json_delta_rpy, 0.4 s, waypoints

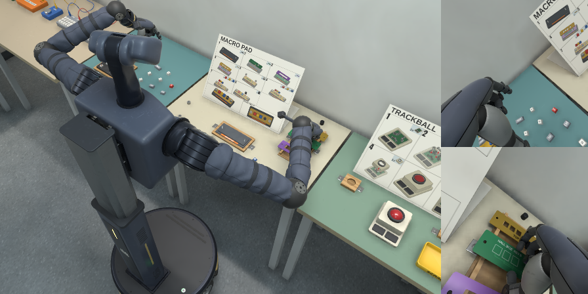R 591 -361 27, 0 0 -100, 100 -6 0, 23, tips 16 20 107, 17 73 107, 6 43 69, -10 41 61, -22 40 55. L 481 381 262, 0 0 -100, -98 17 0, 72, tips 15 12 123, 15 -105 124, 6 -44 75, -10 -40 66, -22 -39 60. Base. Camera -413 -671 1236, 50 37 -78, 59 -80 -1

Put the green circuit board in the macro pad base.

{"right": {"position": {"x": -12.4, "y": -0.4, "z": 26.0}, "grip": 0.09, "thumb": {"thumb_x": 0.3, "thumb_y": 3.2, "thumb_z": -0.9}, "index": {"index_x": 0.0, "index_y": -2.8, "index_z": -0.6}, "middle": {"middle_x": 0.0, "middle_y": 0.0, "middle_z": 0.5}, "ring": {"ring_x": -0.1, "ring_y": -0.3, "ring_z": 0.6}, "little": {"little_x": 0.3, "little_y": 0.0, "little_z": -0.1}}, "left": {"position": {"x": -0.3, "y": 0.0, "z": -0.1}, "thumb": {"thumb_x": 0.0, "thumb_y": -0.3, "thumb_z": 0.1}, "index": {"index_x": 0.3, "index_y": -0.2, "index_z": 0.5}, "middle": {"middle_x": 0.0, "middle_y": 0.0, "middle_z": -0.1}, "ring": {"ring_x": -0.2, "ring_y": 0.0, "ring_z": 0.5}, "little": {"little_x": 0.2, "little_y": -0.1, "little_z": 0.0}}}
